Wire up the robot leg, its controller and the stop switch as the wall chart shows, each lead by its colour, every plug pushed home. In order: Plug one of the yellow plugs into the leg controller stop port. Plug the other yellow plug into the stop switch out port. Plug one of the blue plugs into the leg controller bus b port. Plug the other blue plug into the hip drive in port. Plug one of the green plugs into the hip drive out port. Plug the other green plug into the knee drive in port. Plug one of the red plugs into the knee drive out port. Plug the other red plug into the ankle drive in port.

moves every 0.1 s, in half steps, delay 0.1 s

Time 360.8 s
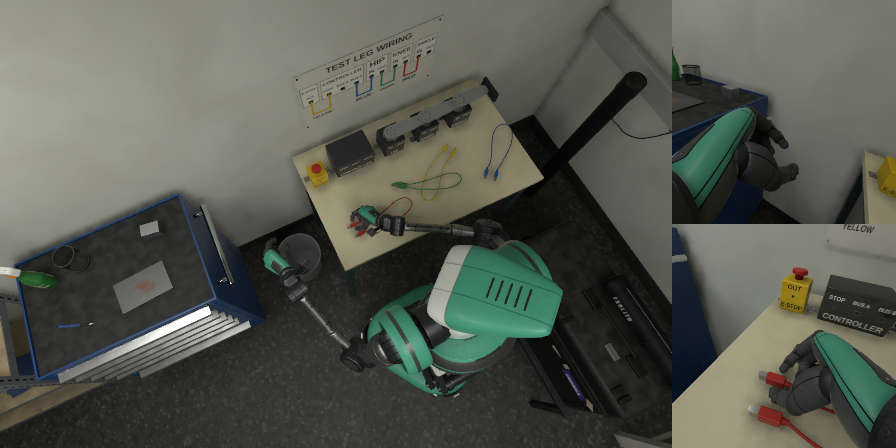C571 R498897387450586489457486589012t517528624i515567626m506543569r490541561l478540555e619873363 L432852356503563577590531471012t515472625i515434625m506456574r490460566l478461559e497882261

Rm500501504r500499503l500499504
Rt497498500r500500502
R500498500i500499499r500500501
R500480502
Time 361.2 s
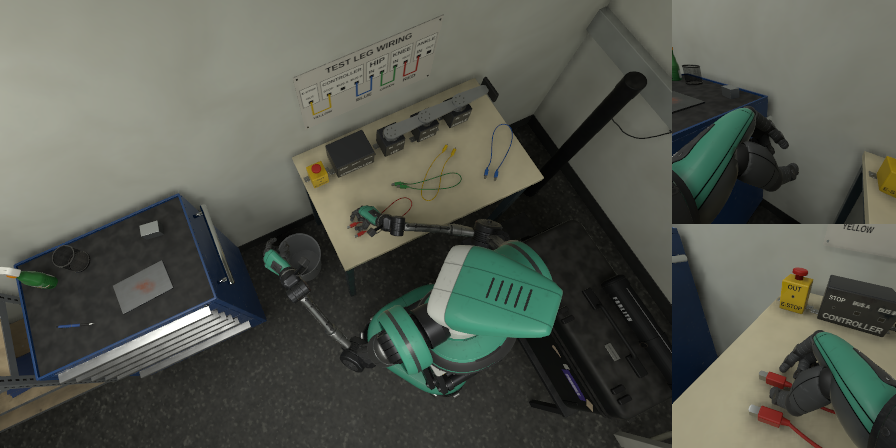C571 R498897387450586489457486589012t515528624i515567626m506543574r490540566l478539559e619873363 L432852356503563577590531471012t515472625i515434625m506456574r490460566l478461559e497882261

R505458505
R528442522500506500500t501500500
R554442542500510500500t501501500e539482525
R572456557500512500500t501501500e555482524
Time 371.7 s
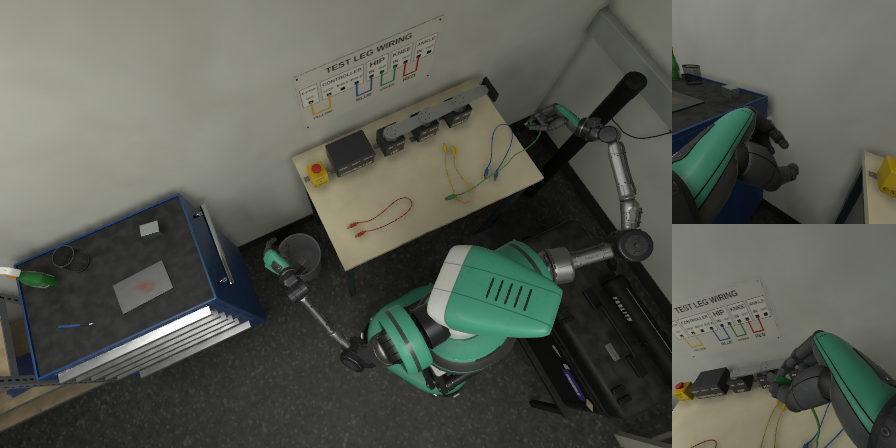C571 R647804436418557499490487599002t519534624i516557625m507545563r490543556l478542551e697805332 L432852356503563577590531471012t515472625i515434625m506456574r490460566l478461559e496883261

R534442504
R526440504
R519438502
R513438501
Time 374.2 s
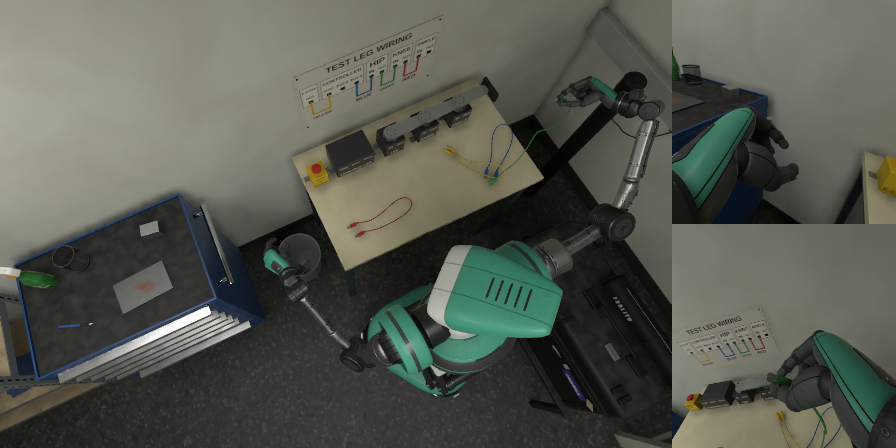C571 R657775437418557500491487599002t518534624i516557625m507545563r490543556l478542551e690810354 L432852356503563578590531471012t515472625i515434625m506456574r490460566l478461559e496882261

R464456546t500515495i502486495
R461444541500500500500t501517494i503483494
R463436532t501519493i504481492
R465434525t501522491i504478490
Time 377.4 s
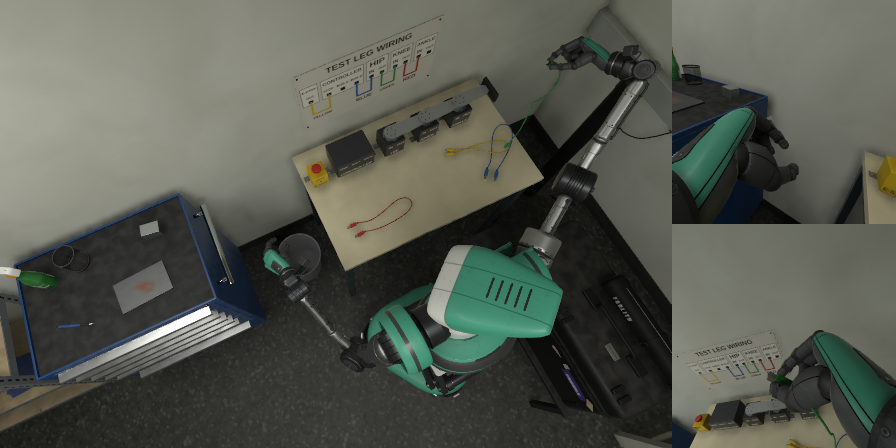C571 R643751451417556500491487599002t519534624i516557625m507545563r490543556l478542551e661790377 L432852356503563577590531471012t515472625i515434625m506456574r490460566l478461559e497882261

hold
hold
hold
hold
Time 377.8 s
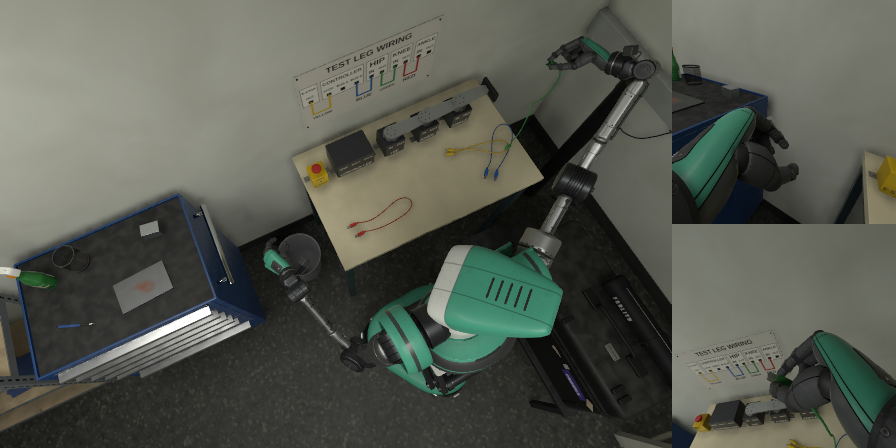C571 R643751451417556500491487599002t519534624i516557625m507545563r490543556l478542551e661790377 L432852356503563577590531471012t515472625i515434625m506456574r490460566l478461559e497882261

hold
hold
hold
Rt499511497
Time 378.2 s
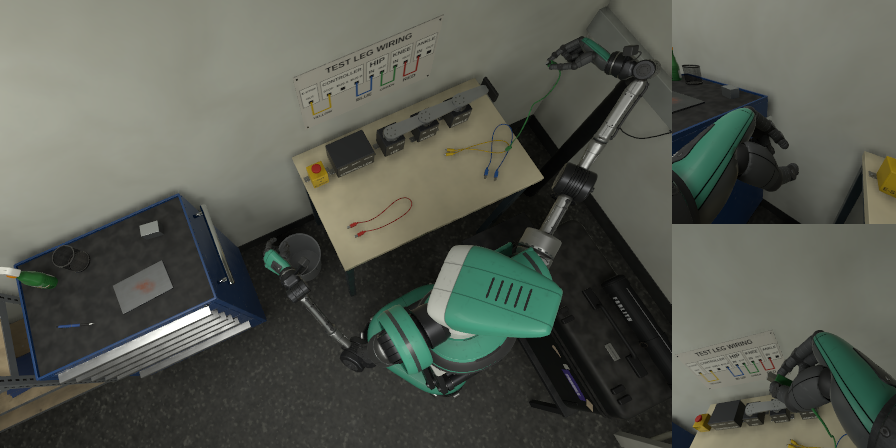C571 R643751451417556500491487599002t519534624i516557625m507545563r490543556l478542551e661790377 L432852356503563577590531471012t515472625i515434625m506456574r490460566l478461559e497882261

hold
hold
hold
hold
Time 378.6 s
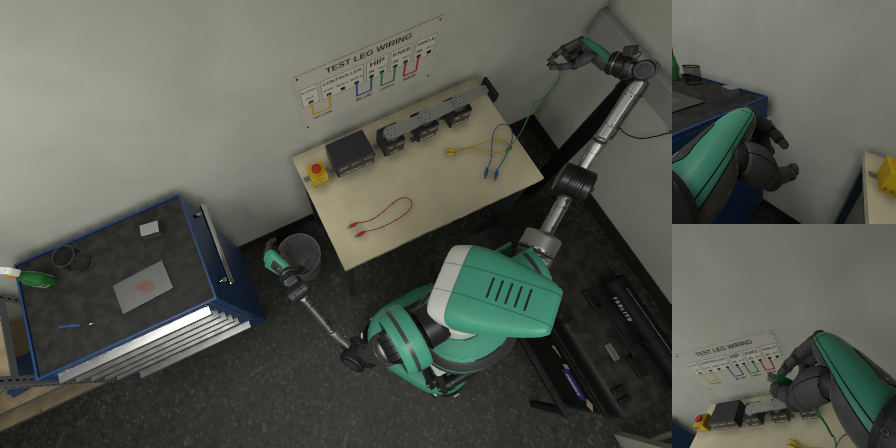C571 R643751451417556500491487599002t518534624i516557625m507545563r490543556l478542551e661790377 L432852356503563577590531471012t515472625i515434625m506456574r490460566l478461559e497882261

hold
hold
hold
hold
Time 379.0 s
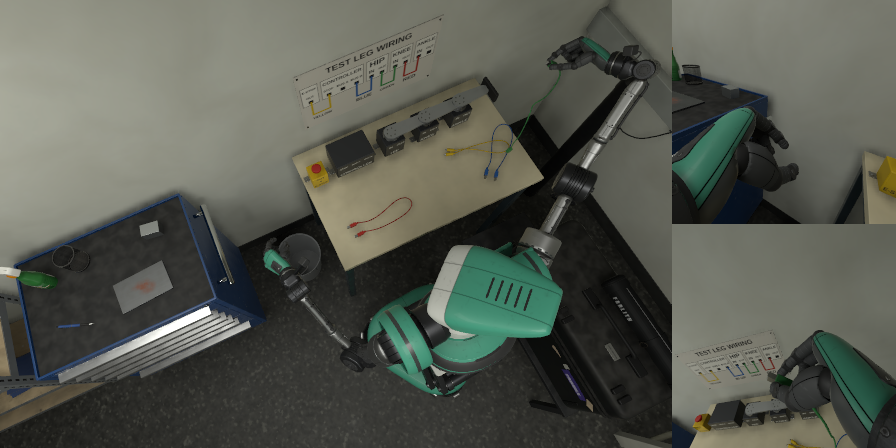C571 R643751451417556500491487599002t518534624i516557625m507545563r490543556l478542551e661790377 L432852356503563577590531471012t515472625i515434625m506456574r490460566l478461559e497882261

hold
hold
hold
hold
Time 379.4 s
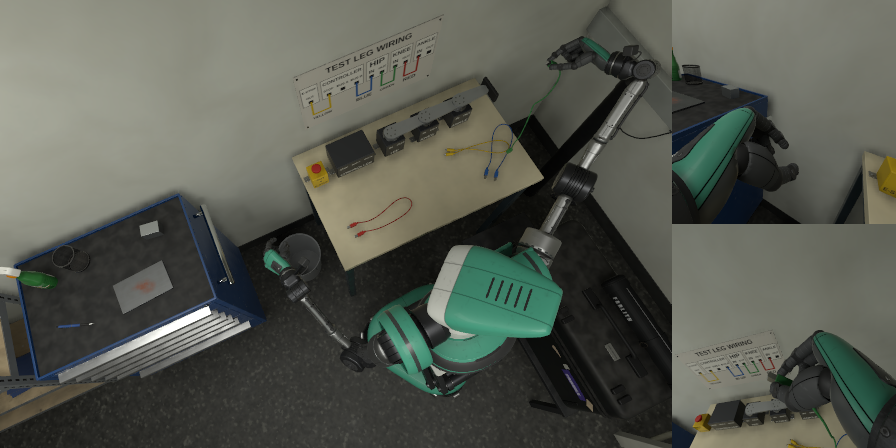C571 R643751451417556500491487599002t518534624i516557625m507545563r490543556l478542551e661790377 L432852356503563577590531471012t515472625i515434625m506456574r490460566l478461559e497882261

hold
hold
hold
hold
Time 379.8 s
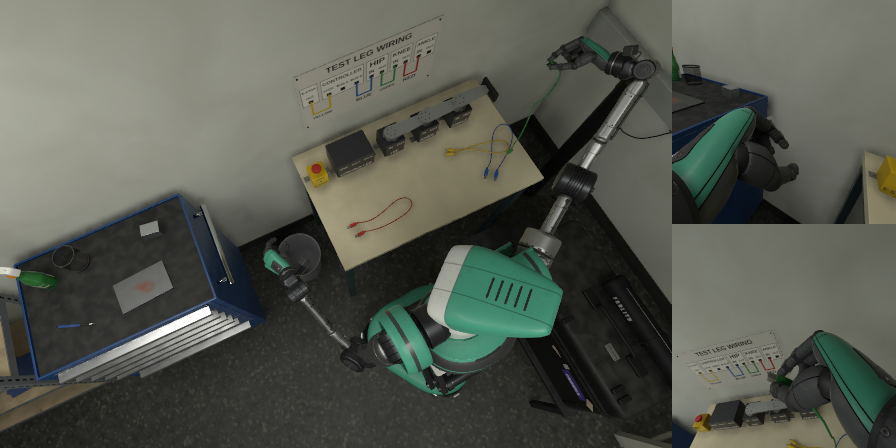C571 R643751451417556500491487599002t518534624i516557625m507545563r490543556l478542551e661790377 L432852356503563577590531471012t515472625i515434625m506456574r490460566l478461559e497882261

hold
hold
hold
hold
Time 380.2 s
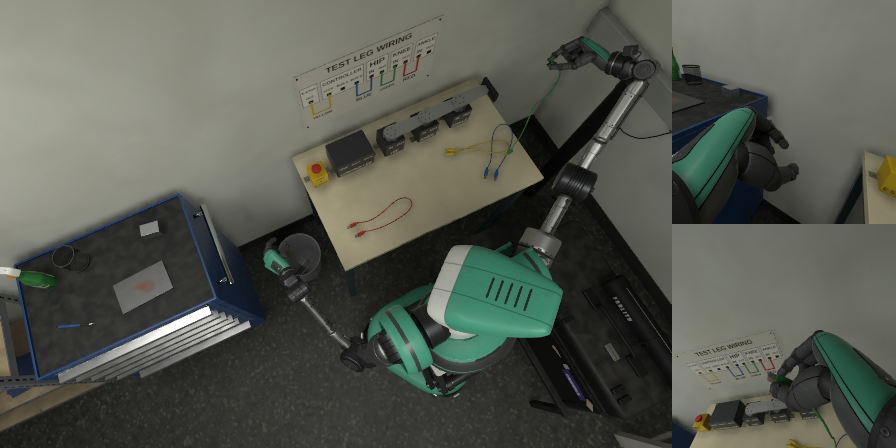C571 R643751451417556500491487599002t518534624i516557625m507545563r490543556l478542551e661790377 L432852356503563577590531471012t515472625i515434625m506456574r490460566l478461559e497882261

hold
hold
hold
hold
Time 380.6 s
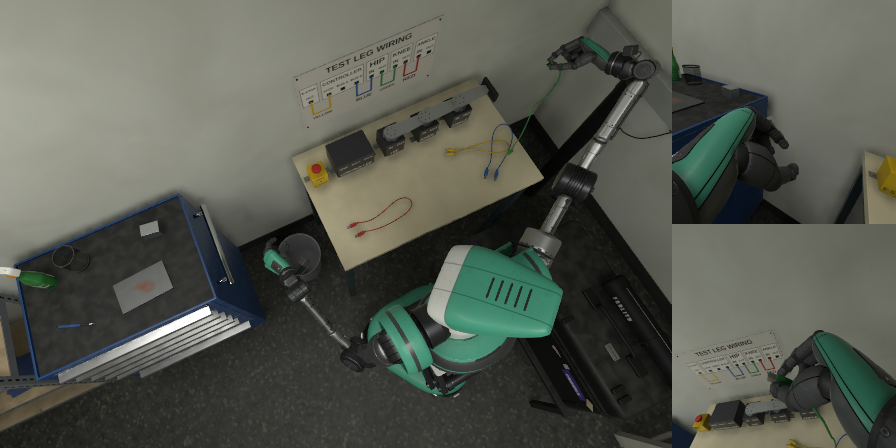C571 R643751451417556500491487599002t518534624i516557625m507545563r490543556l478542551e661790377 L432852356503563577590531471012t515472625i515434625m506456574r490460566l478461559e497882261

hold
hold
hold
hold
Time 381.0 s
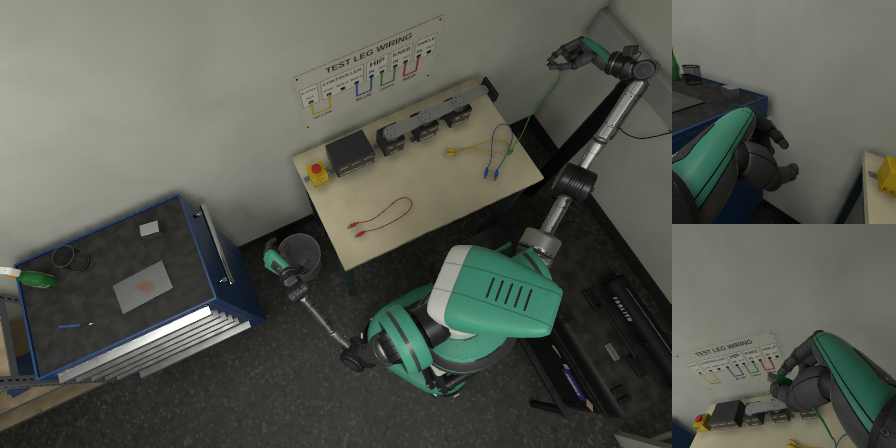C571 R643751451417556500491487599002t518534624i516557625m507545563r490543556l478542551e661790377 L432852356503563577590531471012t515472625i515434625m506456574r490460566l478461559e497882261

hold
hold
hold
hold
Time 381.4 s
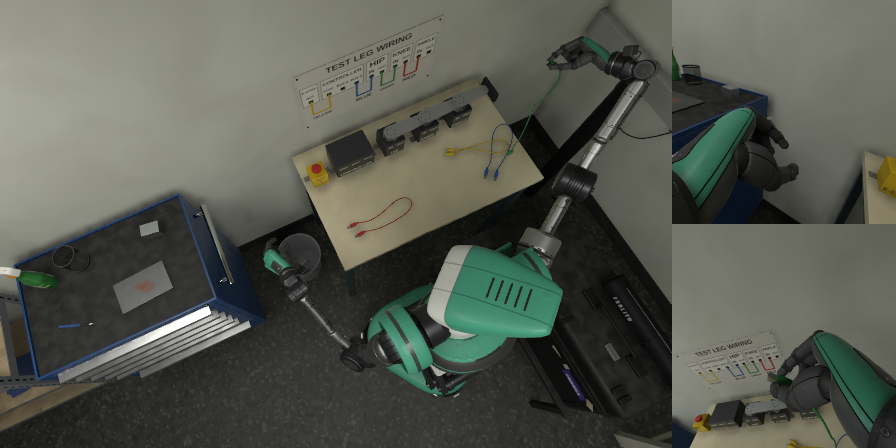C571 R643751451417556500491487599002t518534624i516557625m507545563r490543556l478542551e661790377 L432852356503563577590531471012t515472625i515434625m506456574r490460566l478461559e497882261

hold
hold
hold
hold
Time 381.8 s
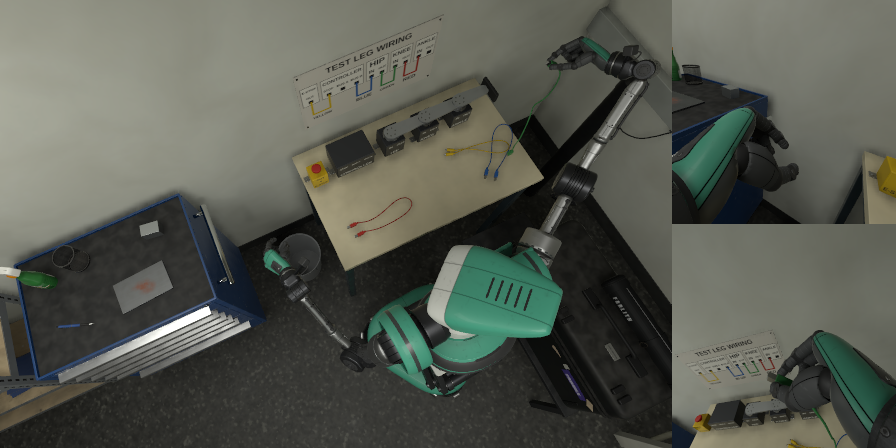C571 R643751451417556500491487599002t518534624i516557625m507545563r490543556l478542551e661790377 L432852356503563577590531471012t515472625i515434625m506456574r490460566l478461559e497882261

hold
hold
hold
hold
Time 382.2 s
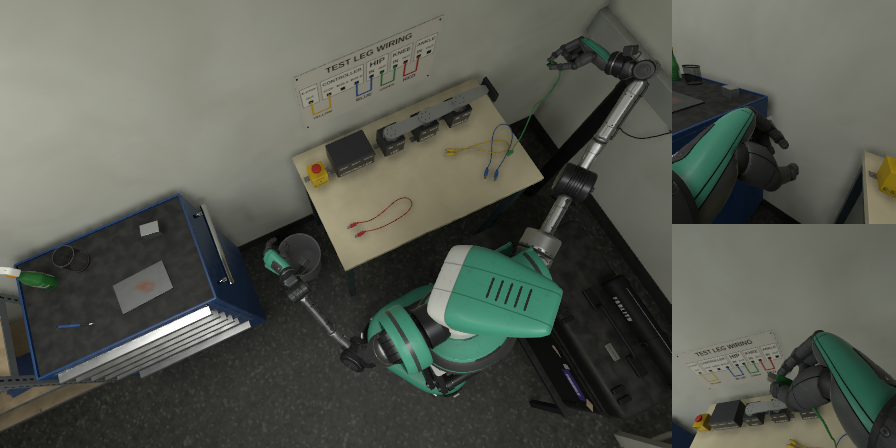C571 R643751451417556500491487599002t518534624i516557625m507545563r490543556l478542551e661790377 L432852356503563577590531471012t515472625i515434625m506456574r490460566l478461559e497882261

hold
hold
hold
hold
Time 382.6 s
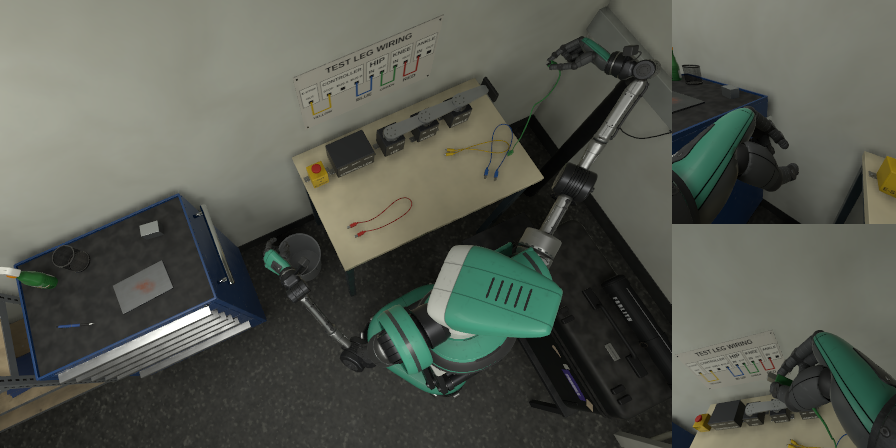C571 R643751451417556500491487599002t518534624i516557625m507545563r490543556l478542551e661790377 L432852356503563577590531471012t515472625i515434625m506456574r490460566l478461559e497882261

hold
hold
hold
hold
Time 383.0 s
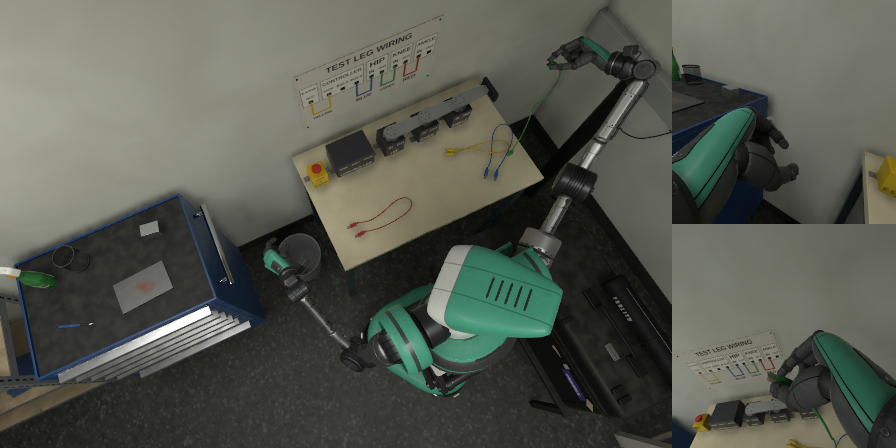C571 R643751451417556500491487599002t518534624i516557625m507545563r490543556l478542551e661790377 L432852356503563577590531471012t515472625i515434625m506456574r490460566l478461559e497882261

hold
hold
hold
hold
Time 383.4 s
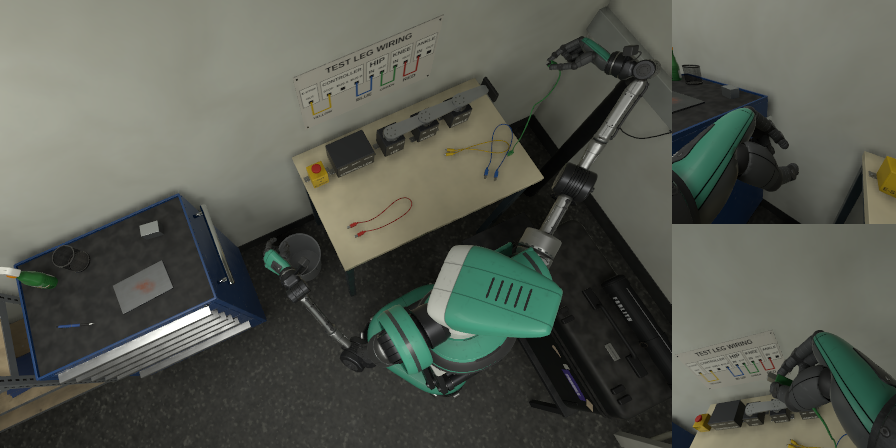C571 R643751451417556500491487599002t518534624i516557625m507545563r490543556l478542551e661790377 L432852356503563577590531471012t515472625i515434625m506456574r490460566l478461559e497882261

hold
hold
hold
hold
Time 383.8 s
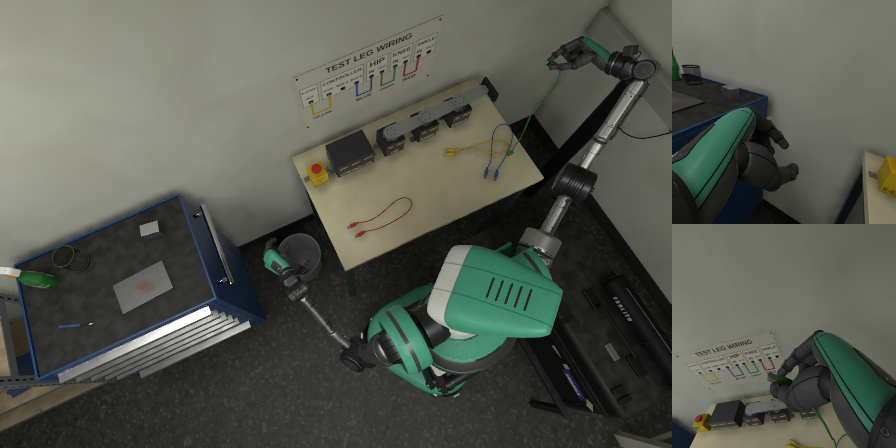C571 R643751451417556500491487599002t518534624i516557625m507545563r490543556l478542551e661790377 L432852356503563577590531471012t515472625i515434625m506456574r490460566l478461559e497882261

hold
hold
hold
hold
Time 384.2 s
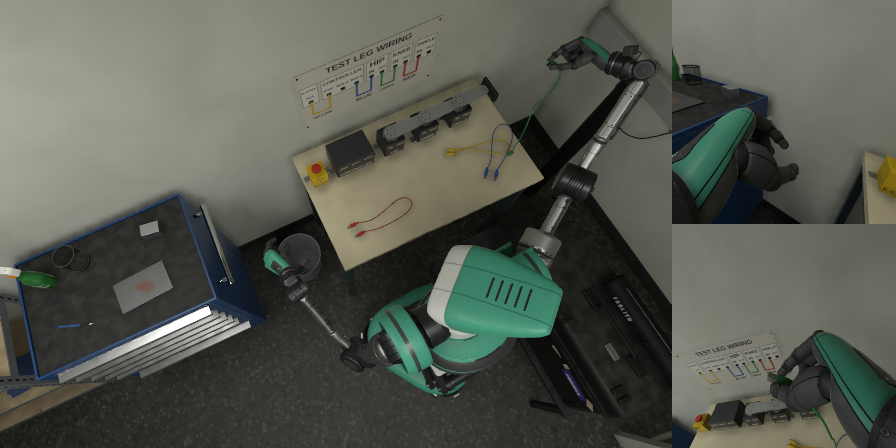C571 R643751451417556500491487599002t518534624i516557625m507545563r490543556l478542551e661790377 L432852356503563577590531471012t515472625i515434625m506456574r490460566l478461559e497882261

hold
hold
hold
hold
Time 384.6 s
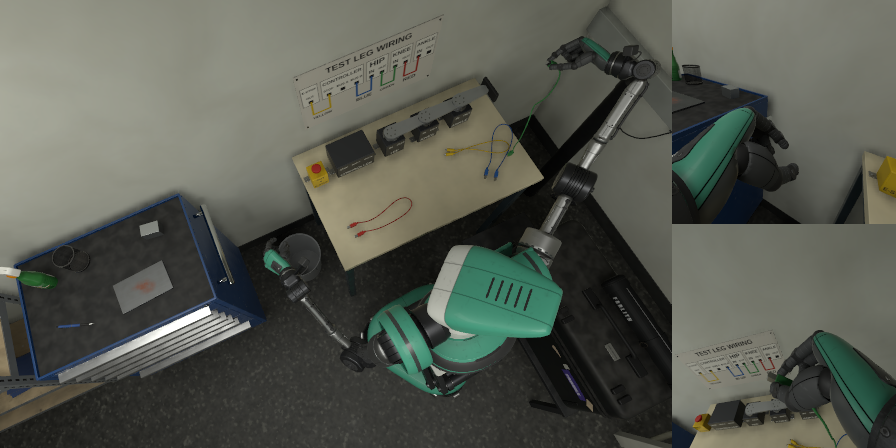C571 R643751451417556500491487599002t518534624i516557625m507545563r490543556l478542551e661790377 L432852356503563577590531471012t515472625i515434625m506456574r490460566l478461559e497882261

hold
hold
hold
hold
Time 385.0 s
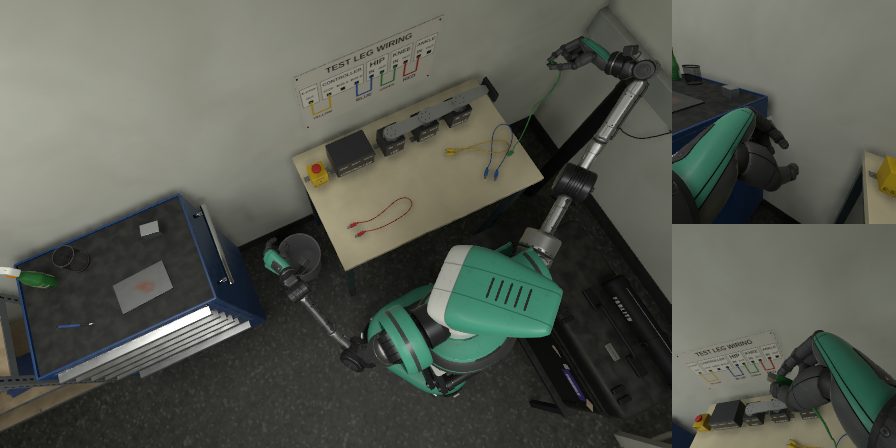C571 R643751451417556500491487599002t518534624i516557625m507545563r490543556l478542551e661790377 L432852356503563577590531471012t515472625i515434625m506456574r490460566l478461559e497882261

hold
hold
hold
hold
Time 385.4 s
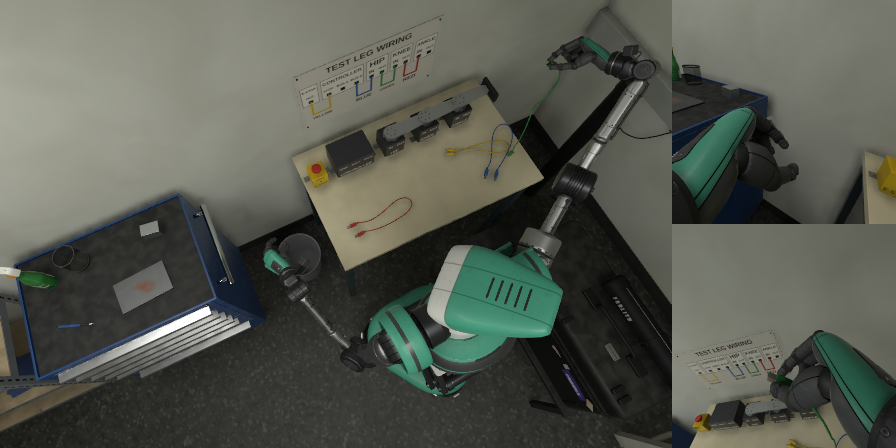C571 R643751451417556500491487599002t518534624i516557625m507545563r490543556l478542551e661790377 L432852356503563577590531471012t515472625i515434625m506456574r490460566l478461559e497882261

hold
hold
hold
hold
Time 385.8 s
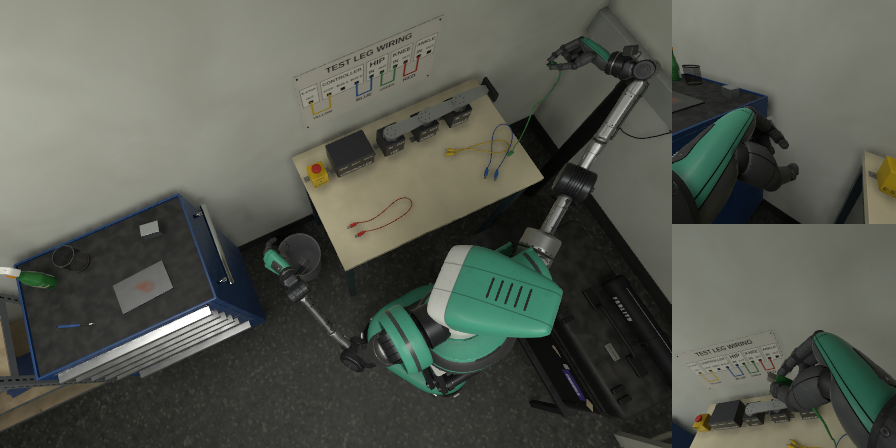C571 R643751451417556500491487599002t518534624i516557625m507545563r490543556l478542551e661790377 L432852356503563577590531471012t515472625i515434625m506456574r490460566l478461559e497882261

hold
hold
hold
hold
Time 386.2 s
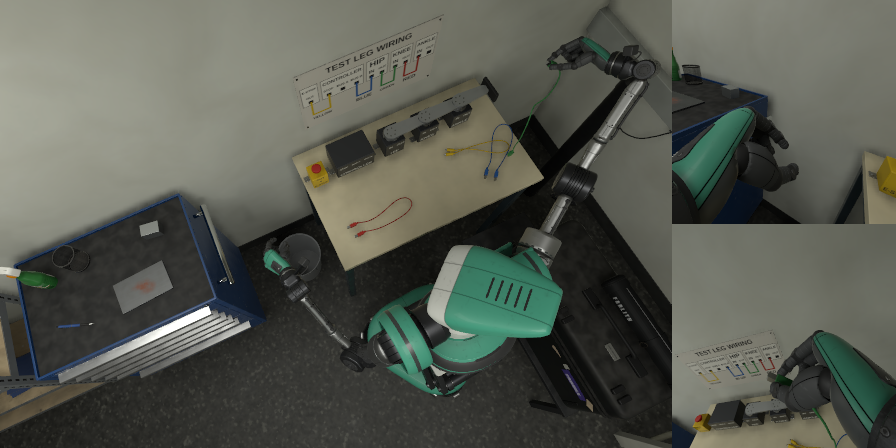C571 R643751451417556500491487599002t518534624i516557625m507545563r490543556l478542551e661790377 L432852356503563577590531471012t515472625i515434625m506456574r490460566l478461559e497882261

hold
hold
hold
R480498486500494500500t501512496i502491497
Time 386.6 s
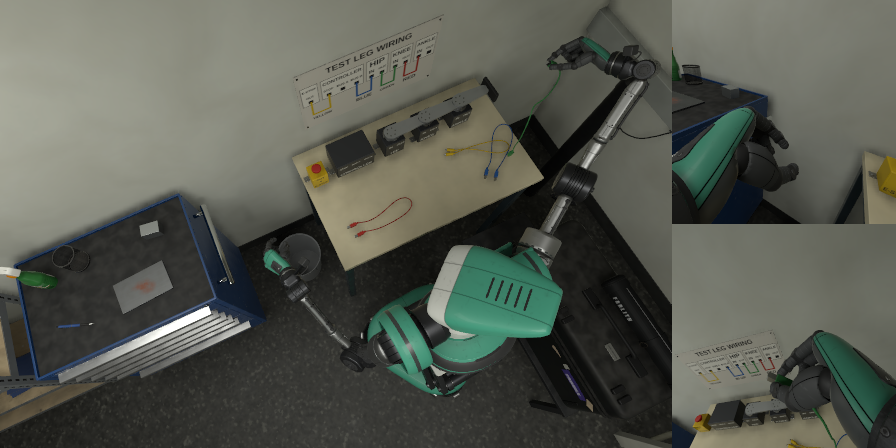C571 R643751451417556500491487599002t518534624i516557625m507545563r490543556l478542551e661790377 L432852356503563577590531471012t515472625i515434625m506456574r490460566l478461559e497882261

R458498471500490500500
R443500462500488500500
R438500458500488500500t501514495i502487496
R433498453500488500500t501516494i502484494e510536506
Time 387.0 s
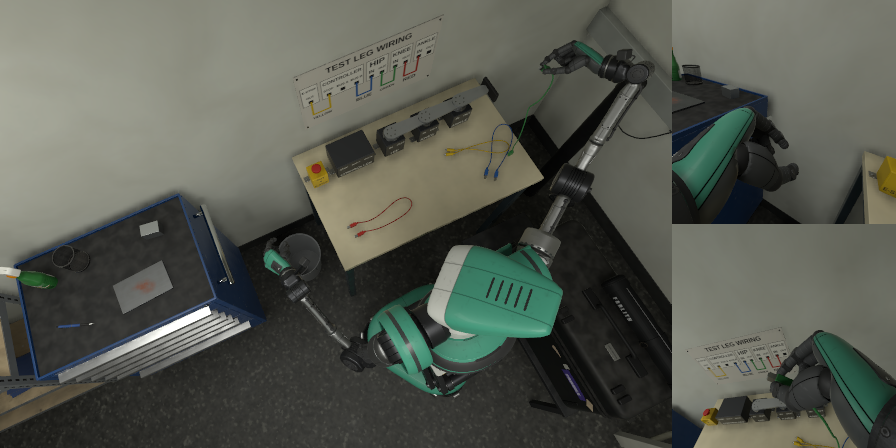C571 R636751447418556496486487598001t518535624i517558626m507545563r490543556l478542551e662796378 L432852356503563577590531471012t515472625i515434625m506456574r490460566l478461559e497882261

R428498450500488498500t501518493i502482493
R423498447500486498500t501520492i503479491
R418498444500486500500t502522491i505477490
R414498443500486500500t502523490i505476489
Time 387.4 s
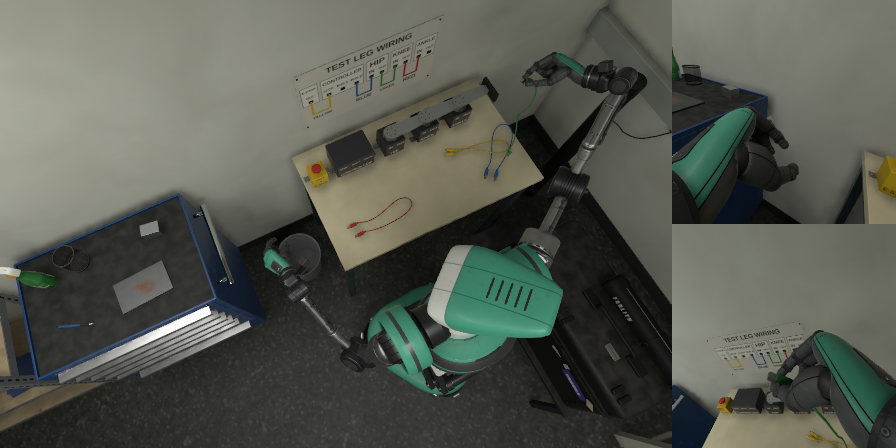C571 R622751436419557489478487597001t518536623i516558626m507545563r490543556l478542551e663803380 L432852356503563577590531471012t515472625i515434625m506456574r490460566l478461559e497882261

R413498441500486500500
R411498438500484498500
R411498438500484498500
R409498438500482498500e476504512
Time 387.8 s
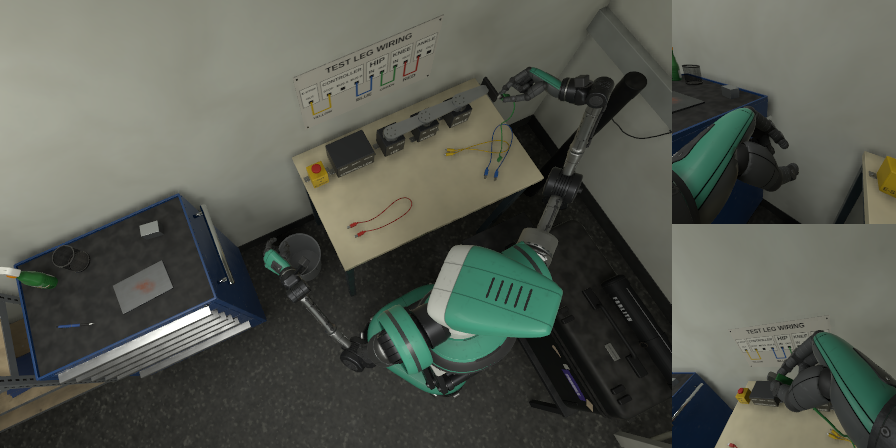C571 R604751424421558482469487594000t518536623i516558626m507545563r490543556l478542551e660807382 L432852356503563577590531471012t515472625i515434625m506456574r490460566l478461559e497882261

R411500439500482498500
R413502441501482498500
R416504444501482498500
R421508447501482498500t501520492i504478491
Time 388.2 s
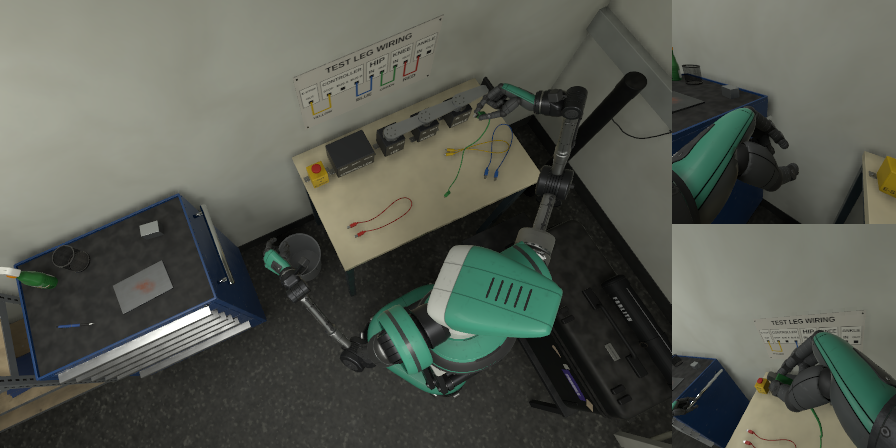C571 R586751411424560473458487590000t518536623i516558626m507545563r490543556l478542551e654807385 L432852356503563577590531471012t515472625i515434625m506456574r490460566l478461559e497882261

R428514450501482498500t500518493i503480492
R436522456501484498500t499511497i502487496
R443528462503484497500t499509497i502489496
R456534470503486497500
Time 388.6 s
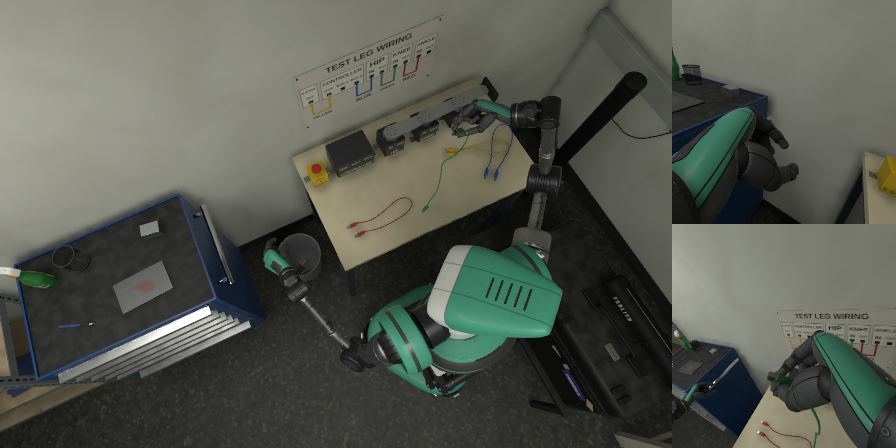C571 R571754401429562465447487584001t518536623i516558626m507545563r490543556l478542551e647808387 L432852356503563577590531471012t515472625i515434625m506456574r490460566l478461559e497882261

R465542476501490498500
R477550483501492498500t500510497
R485552489503492497500
R492546494503492497500
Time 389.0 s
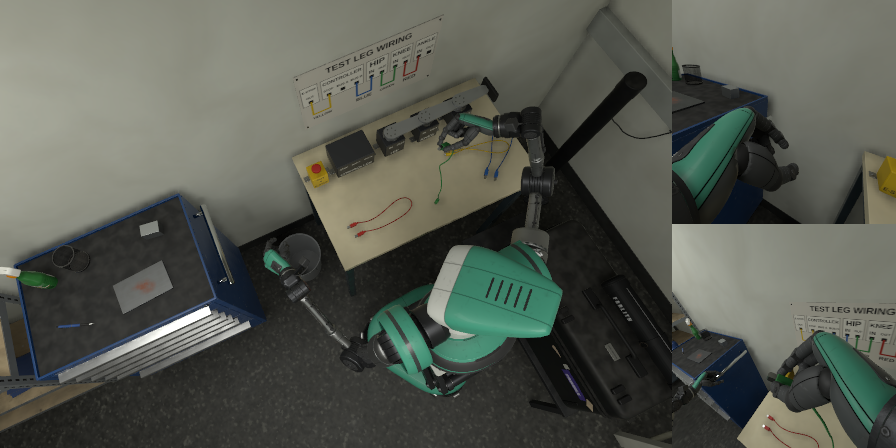C571 R564763395434564461441487579001t518535624i516558626m507545563r490543556l478542551e646814388 L432852356503563577590531471012t515472625i515434625m506456574r490460566l478461559e497882261

R495538495503494497500
R500522498
hold
R500498500500500498500
